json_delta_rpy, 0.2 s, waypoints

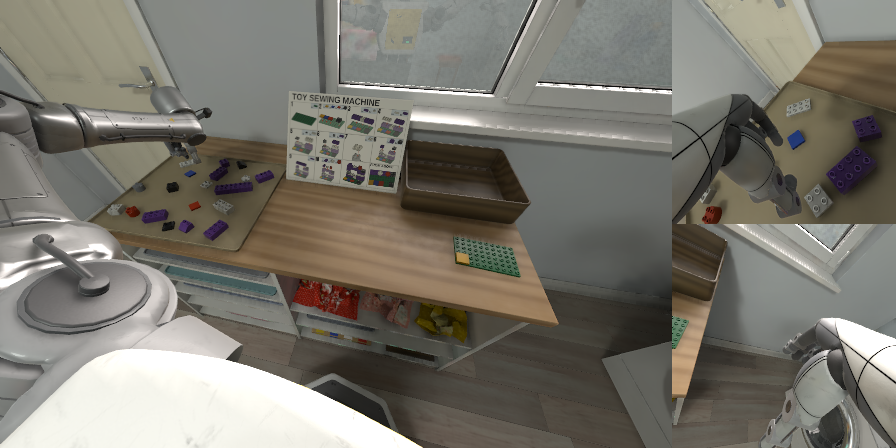R 463 -469 248, 0 0 -100, 97 -26 0, 104, tips 9 -10 133, 25 112 135, 7 113 135, -11 113 131. L 554 778 96, 0 -1 -100, -17 -99 1, 26, tips 15 -22 122, 17 -80 123, 7 -47 80, -11 -43 71. Base. Head 24 48. Camera 125 33 534, 61 27 -74, 41 -91 0

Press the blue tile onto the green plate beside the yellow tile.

{"right": {"position": {"x": 0.1, "y": 0.1, "z": 0.0}}, "left": {"position": {"x": -0.1, "y": 42.8, "z": 1.6}, "rotation": {"roll": 0.0, "pitch": 0.1, "yaw": 1.8}, "thumb": {"thumb_x": -0.1, "thumb_y": 0.1, "thumb_z": 0.0}, "index": {"index_x": 0.1, "index_y": 0.4, "index_z": 0.8}, "middle": {"middle_x": 0.0, "middle_y": -0.3, "middle_z": 0.2}, "ring": {"ring_x": 0.0, "ring_y": 0.3, "ring_z": 0.4}}, "base": {"forward": 0.0, "left": 0.2, "turn_left": 0.0}}
